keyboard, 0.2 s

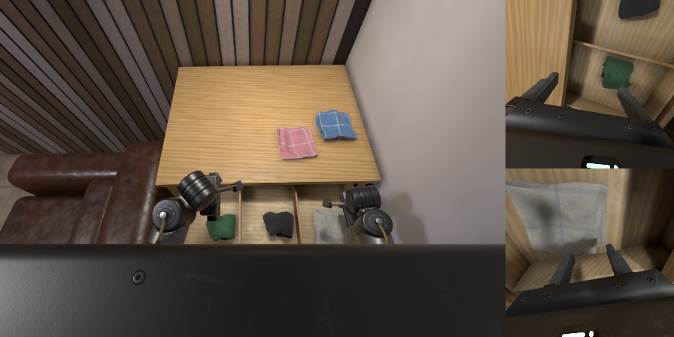R 340 805 233, 13 99 6, -11 -5 99, 59. L -113 686 254, 7 96 26, 2 26 -96, 110. Base. Head 0 62. Camera 1577, 0 88 47, 100 0 0

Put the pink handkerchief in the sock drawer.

R> a8 r6 w1 e1
